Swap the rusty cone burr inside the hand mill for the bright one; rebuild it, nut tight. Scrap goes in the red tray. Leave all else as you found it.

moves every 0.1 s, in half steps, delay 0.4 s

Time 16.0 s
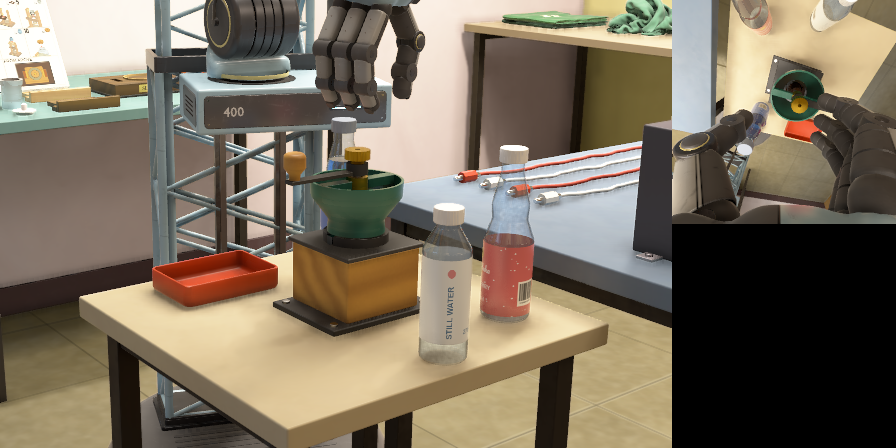C517 R512555598500600500435500424084t500445676i530552678m500552678r470552678e489435699

R489510491500590500500t500502500i500498500m500498500r500498500
R490512490500592500500t500504500i500496500m500496500r500496500
R490512490500592500500t500510499i500494500m500494500r500494500
R492512491500590500500t500500501i500499500m500499500r500499500
R492514494499588501500t500499500i500499500m500499500r500499500e537514498
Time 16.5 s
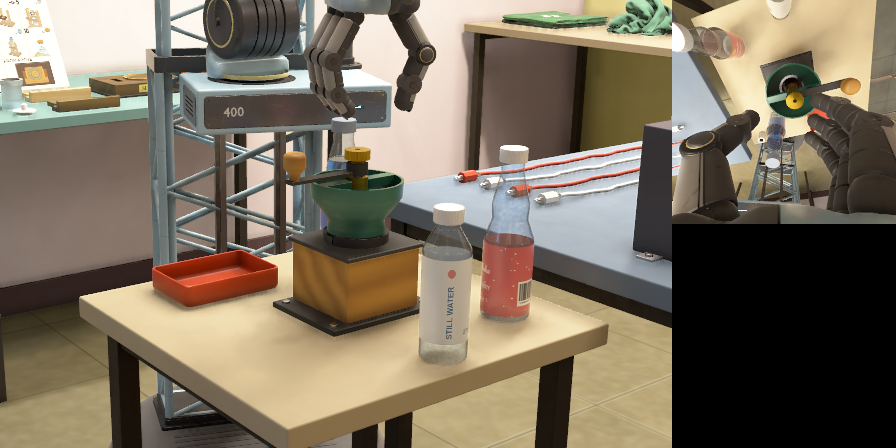C517 R510557596500600500403500475064t500455676i530543678m500543678r470543678e493437698

R495514494499586501500i500501500m500501500r500501500
R496514496500576500500
R496510496500564500500t500499500
R496510498501548501500
R500510500501534501500
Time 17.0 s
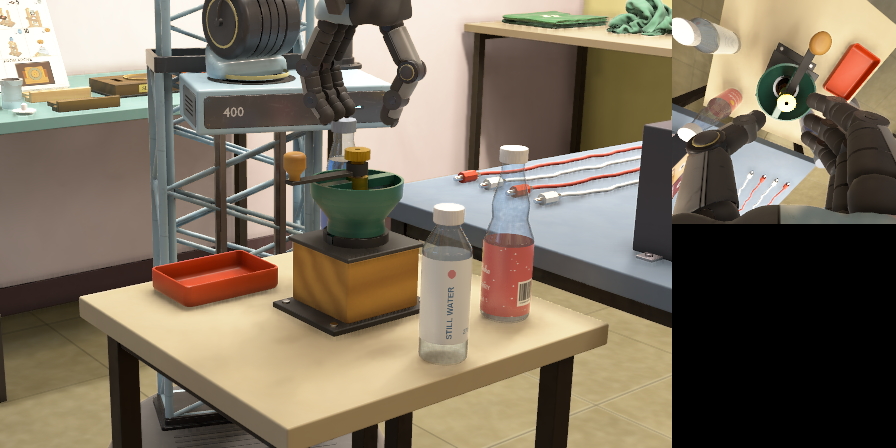C517 R507560594500600500416500554053t500462676i530538678m500538678r470538678e501440697

R500506500500518500500
hold
hold
hold
hold
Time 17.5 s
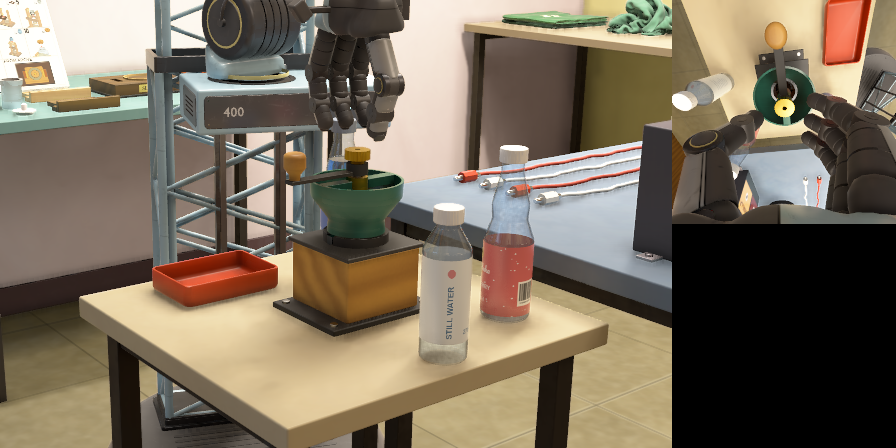C517 R507563593500600500455500589055t500460676i530538678m500538678r470538678e508443696

hold
R500500500
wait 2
R499514501t500503500i500497500m500497500r500497500
R499526501t500507500i500494500m500494500r500494500
R497536500t500510500i500490500m500490500r500490500
R497536500t500512500i500489500m500489500r500489500
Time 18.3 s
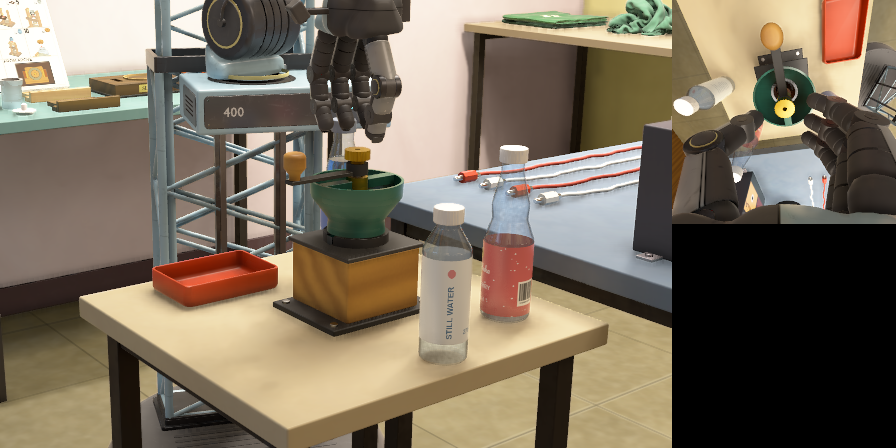C517 R507563593500600500458500591055t500460676i530538678m500538678r470538678e508443696

R496530501t500512500i500489500m500489500r500489500
R497520500t500512500i500489500m500489500r500489500
Rt500505500i500497500m500497500r500497500
R499504501500498500500t500508497i500498499m500497499r500498499
Rt500517492i500495497m500491496r500495497
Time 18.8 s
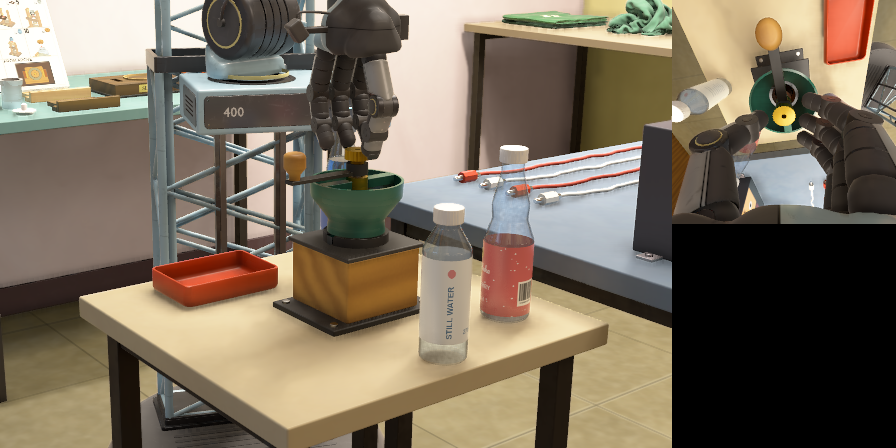C517 R506570593500600500457500591038t500468676i530530678m500530678r470529678e509445694

R500502503500496500500t500525489i500490496m500487495r500490496
R500502503500496500500t500523490i500492497r500492497
R498500504500494500500t500524490i500493498m500484495r500493498
R497500506500492500500m500482495
R497500506500490500500
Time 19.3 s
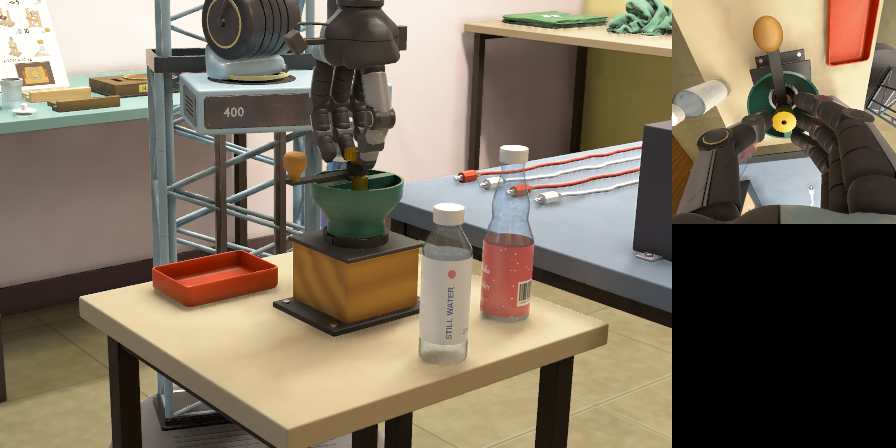C517 R506572593500600500457500590027t500475676i530521677m500525678r470521677e509445693

R497500506500484500500
R497498506500476500500
R497498506500462500500
R497500506500450500500
R497498506500434500500t500522491
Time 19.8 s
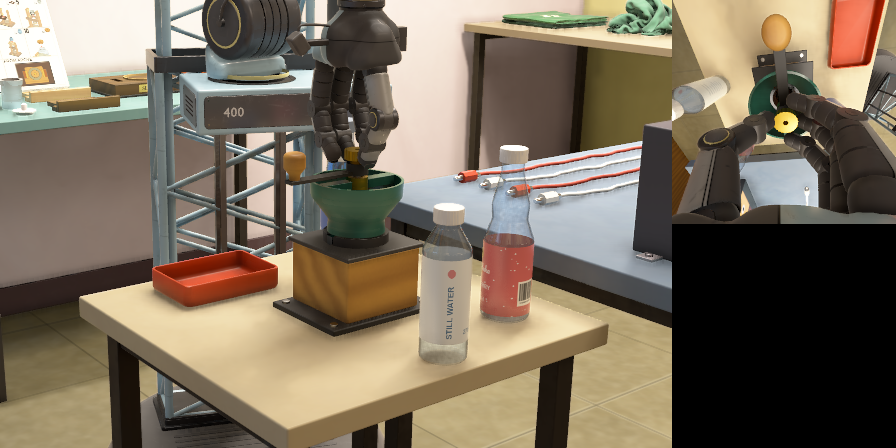C517 R506573592500600500451500587026t500477675i530511674m500526678r470511674e509445692

R497498506500422500500
R496498504501412499500m500481494
R496498504501406499500
R494498503499404499500
R494498503499404499500
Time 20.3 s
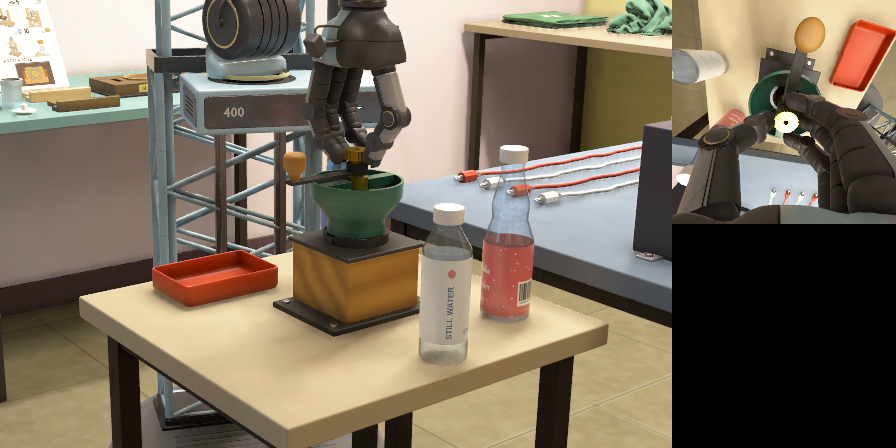C517 R507573592500600500422500563026t500477675i530511673m500526678r470511673e505444692

R494498503501402499500
R494498500501402499500
R494498500500404497500
R494498500499404499500
R494498497500402500500
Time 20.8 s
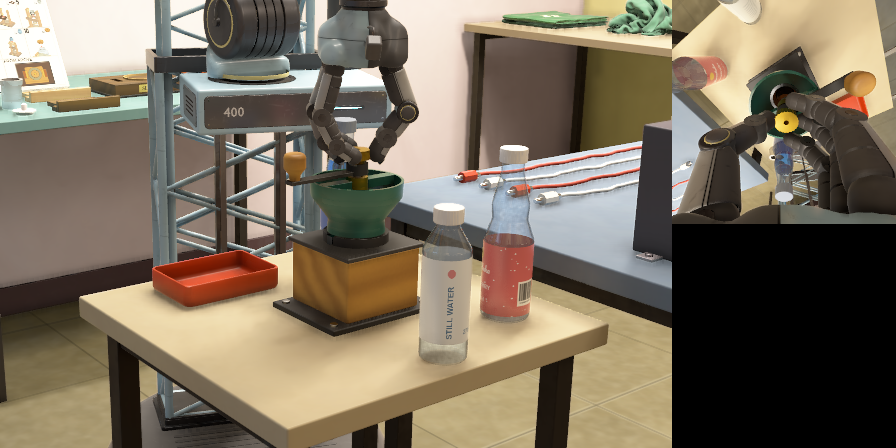C517 R507573593500600500401500486025t500478675i530511673m500526678r470511673e496442690

R496496496500402500500
R496496496501402499500t500522491i500498500m500478493r500498500
R497496494500404497500
R497498494500404497500
R500496494500402500500
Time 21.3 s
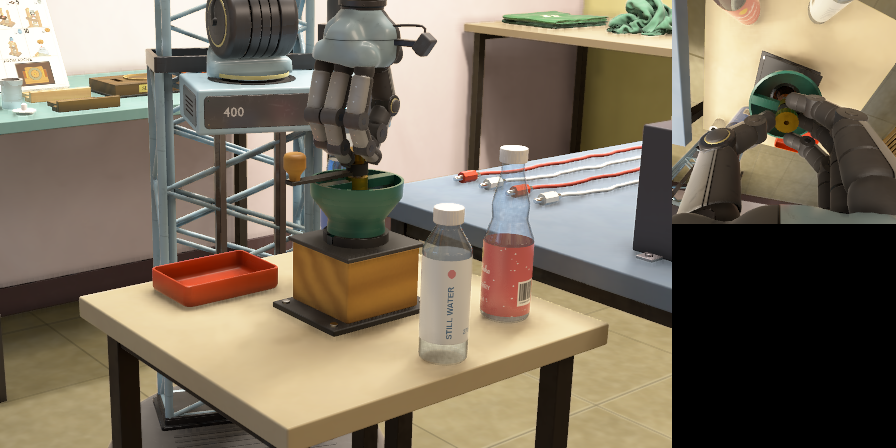C517 R507573594499600500448500415025t500478675i530511673m500527678r470511673e488440688

R500496494500402500500
R500496494500402500500
R503496494500404500500
R503496494500402500500
R504496496500402500500
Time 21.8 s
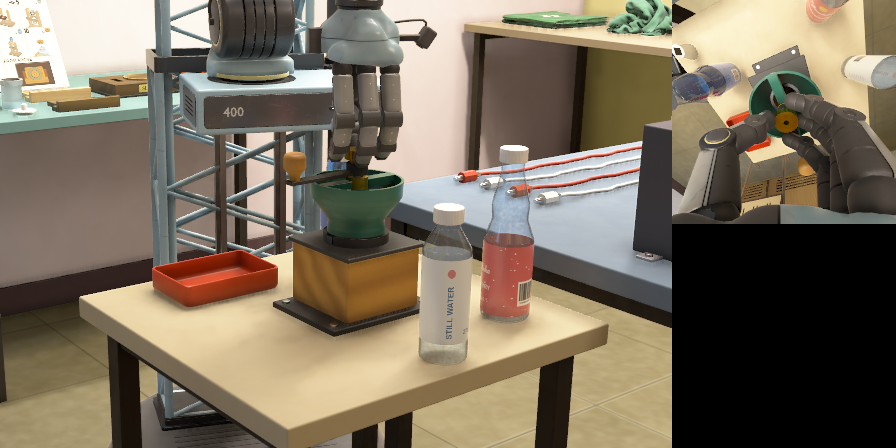C517 R506573594500600500532500405025t500478675i530509673m500527678r470509673e481440686

R504496496500402500500
R506496497500404500500
R506496497500402500500
R506496500500402500500
R506496500500402500500
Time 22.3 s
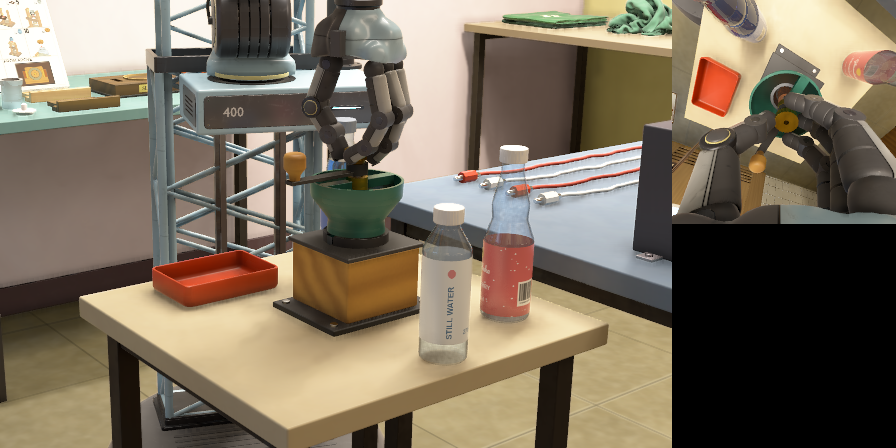C517 R505573593499600500593501463025t500478675i530509673m500527678r470509673e474440684

R506496500500402500500
R506496503500402500500
R506494503500404500500
R506494503500404500500
R504496504500410500500
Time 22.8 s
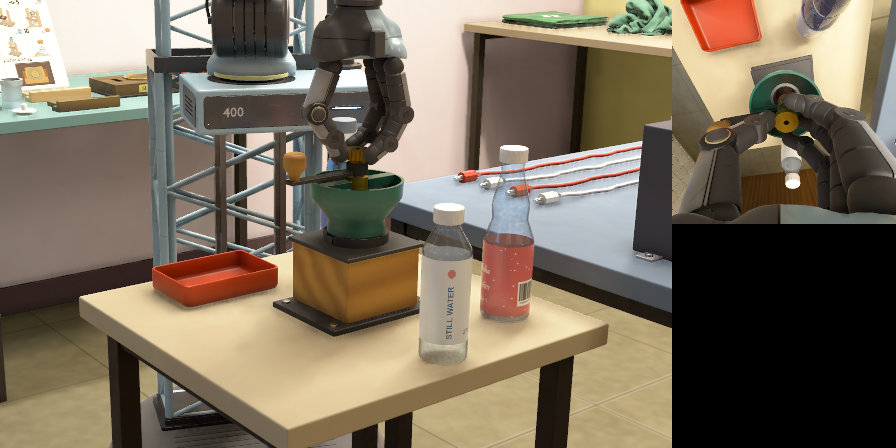C517 R505573593500600500588500548025t500478675i530509673m500527678r470509673e466441681

R503494506499424499500
R503494506499448499500
R503494506500474500500
hold
hold
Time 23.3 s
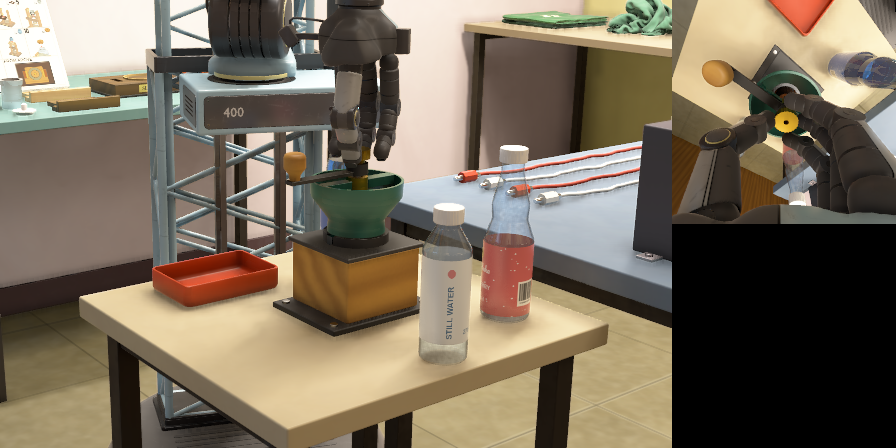C517 R506573592500600500522500597025t500478675i530509673m500527678r470509673e458443678

R500498503
hold
R500498503
R500498503
R500500500
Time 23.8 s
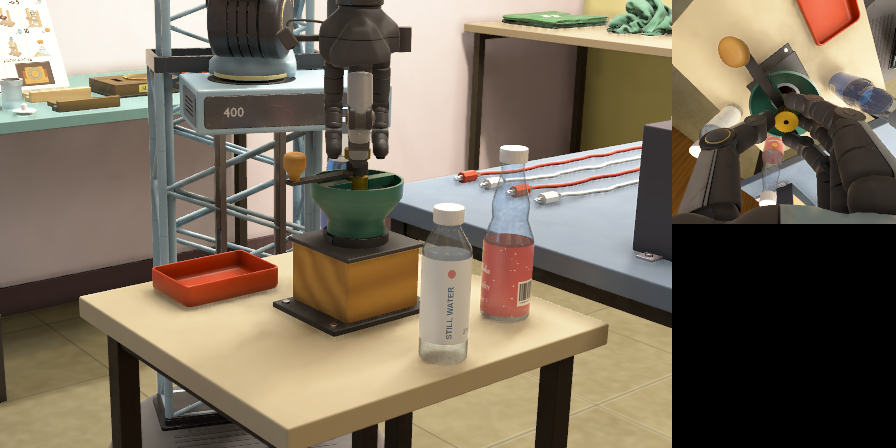C517 R506573592500600500499500600025t500478675i530509673m500527678r470509673e456444677

hold
Rt500522491i500499500m500475492r500499500
R500498503
hold
R500500500
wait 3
R500496506500504500500t500513495m500484496
R500494508499506501500t500502499m500497499
R501496507497506500500t500500499i500501500m500501500r500501500
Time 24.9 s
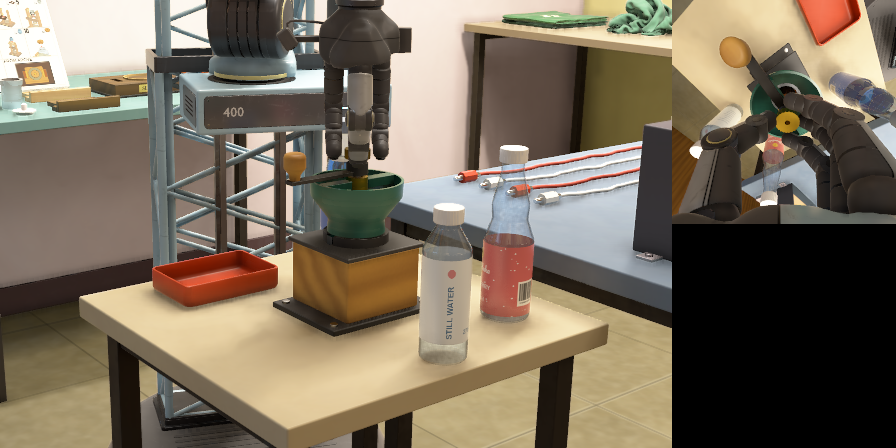C517 R506573592500600501499499600025t500479675i530508673m500528679r470508673e456444677

R500496506499506499500t500500499
R500496503500510500500i500502500m500502500r500502500
R500498503500518500500t500502499i500502500m500502500r500502500
R500498503500534500500t500499499i500505500m500505500r500505500
R499498501500552500500t500494500i500514503m500507500r500514503
R501500501500574500500t500492500i500517504r500517504
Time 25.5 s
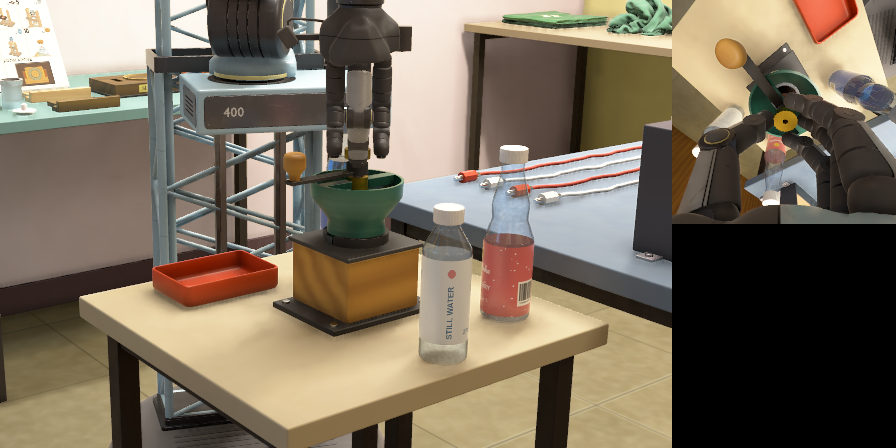C517 R506573593500600500503500600030t500475676i530508673m500528679r470508673e456443678

R501500501500588500500t500491500i500515504m500503500r500515504
R500500500500594500500t500496500i500510502m500500499r500510502
R499500499501594501500t500499500m500498499
R500500500501594501500m500497499
R500500500500594500500i500502500m500497500r500502500
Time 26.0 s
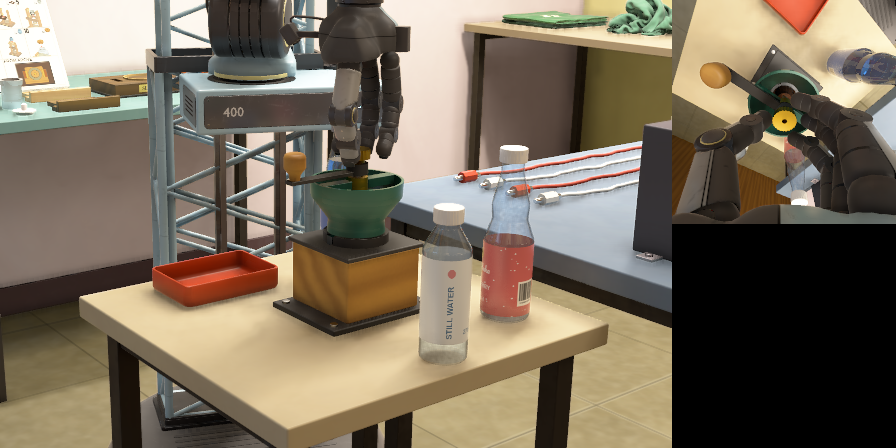C517 R506572593500600500540500592041t500470676i530520676m500535679r470520676e460442680

R499500501500596500500m500497500
R499500501500596500500
R501500501500594500500
R501500501500594500500
R500500500500594500500
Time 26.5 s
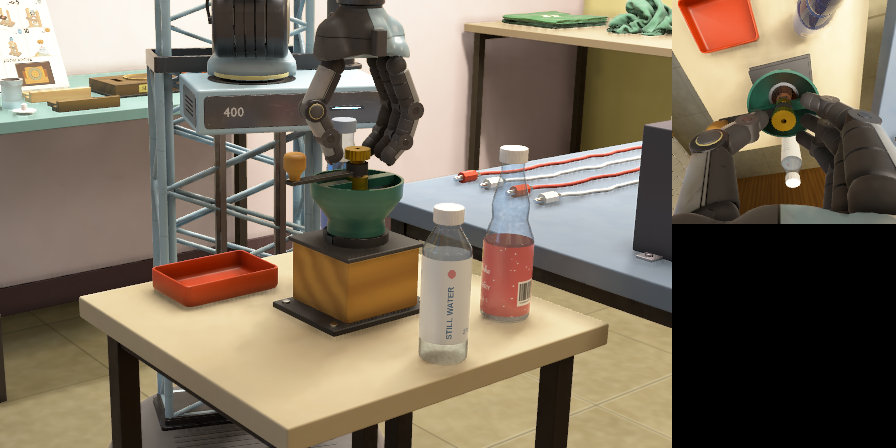C517 R506572593500600500596500529043t500466676i530530678m500533678r470530678e468441682

R499500499500594500500
R500500500500594500500
R500500500500596500500
R500500500500596500500
R500500500501594501500
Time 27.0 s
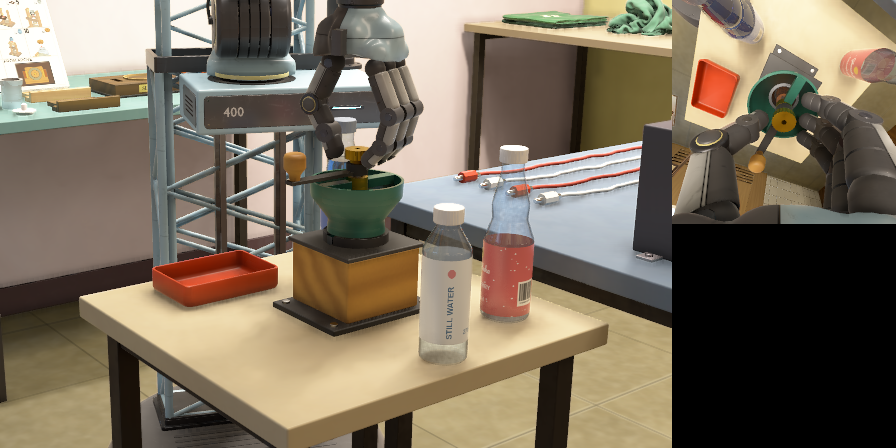C517 R506572593500600500584500446041t500467676i530531678m500531678r470531678e475440684

R500500500501594501500
R500500500500594500500
R499500501500594500500
R499500501500596500500
R500502500500596500500
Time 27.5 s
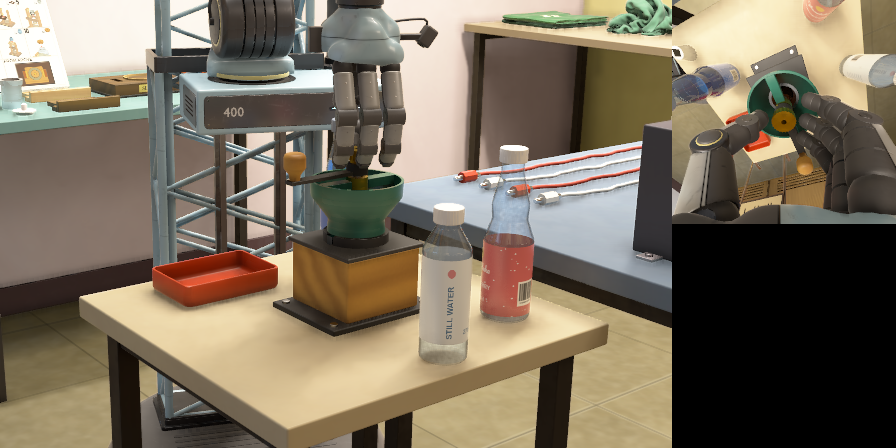C517 R506572593500600500513500401041t500467676i530531678m500531678r470531678e482440686

R501502501500594500500
R500500500500594500500
R500500500501594501500
R500500500501594501500
R500500500499594501500
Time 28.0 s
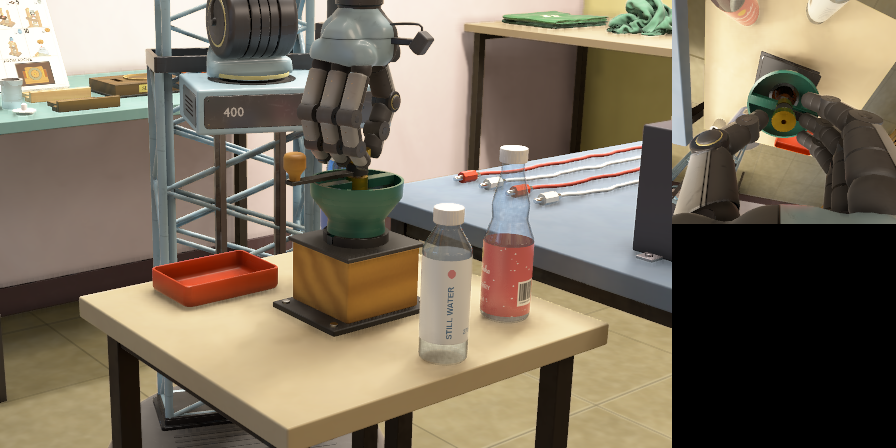C517 R506572593500600500433500426041t500467676i530531678m500531678r470531678e489440688

R500500500499596501500
R500500500500596500500
R500502500501594501500
R499500501501594501500
R500500500499590501500
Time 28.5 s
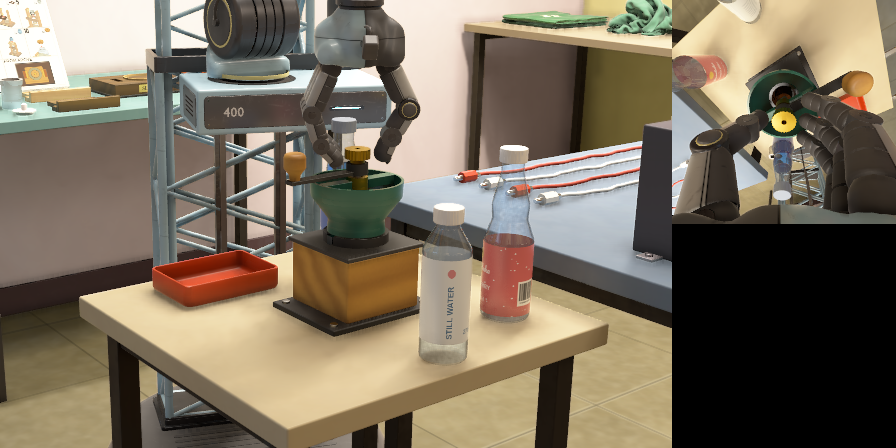C517 R506572593500600500400500502041t500467676i530531678m500531678r470531678e497442690

R500500500499576501500
R500500500500554500500
R500500500500528500500
hold
hold
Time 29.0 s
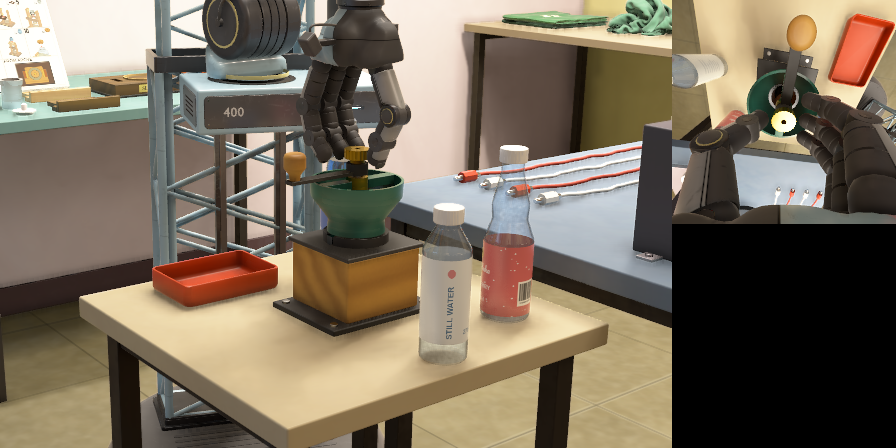C517 R506572593500600500436500577041t500467676i530531678m500531678r470531678e506444692

R500500500500496500500t500501500
R499500499500494500500t500504500i500497500m500496500r500497500
R499500499500494500500t500508500i500493500m500493500r500493500
R500498500500492500500t500510500i500490500m500490500r500490500
R499498501500486500500t500501500i500501500m500499500r500501500
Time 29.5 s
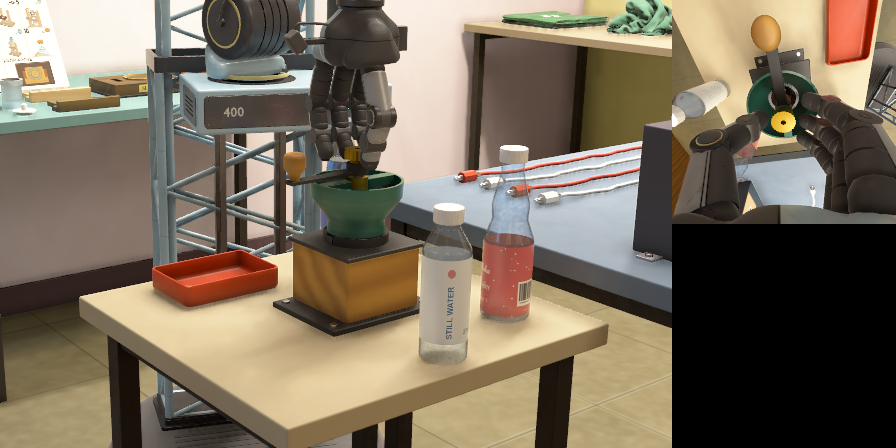C517 R506572593500600500458500591041t500467676i530531678m500531678r470531678e509445693

R499500501500478500500t500504499i500499500m500499500r500499500
R499500501500460500500t500508497i500499499m500497498r500499499
R500500500500440500500t500512496i500495499m500494498r500495499
R499498501500422500500
R499498501501412499500t500511496i500496499m500493498r500496499
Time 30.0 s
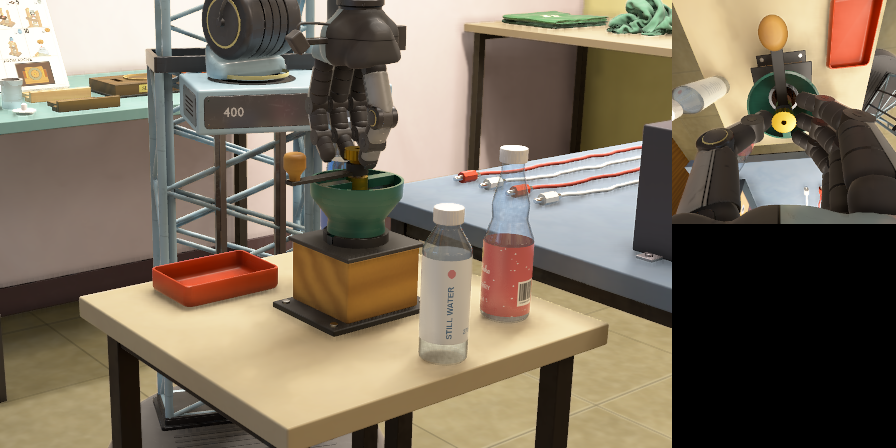C517 R506572593500600500451500587029t500473676i530524678m500525678r470524678e508445693

R499498501501406499500t500511497
R497498503500404500500
R497496503500404500500
R496498501500406500500i500499500r500499500
R496498501500406500500
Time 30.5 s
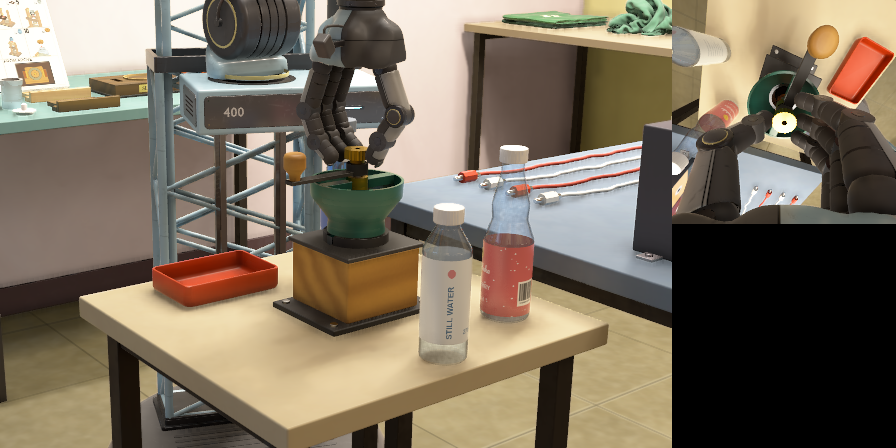C517 R506573593500600500412500548028t500474675i530521677m500525678r470521677e502443691

R496496501500406497500i500499500m500492498r500499500
R497498500501404499500
R496498498500404500500i500499500m500491498r500499500
R496498498500406500500t500511496
R496496498499406499500
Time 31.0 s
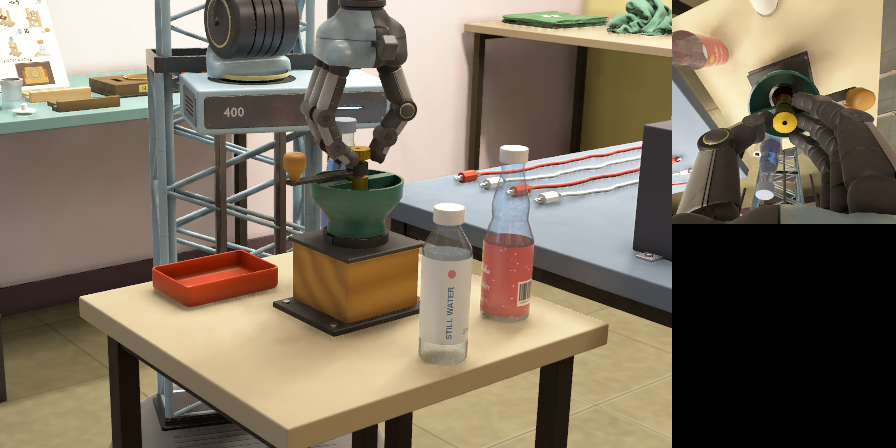C517 R506573593499600500407499464027t500475676i530519676m500525678r470519676e494441689

R496498498501404499500
R496496498500404500500m500491498
R497498497500406500500
R497496497500406500500
R497496497501406499500m500490497r500499500
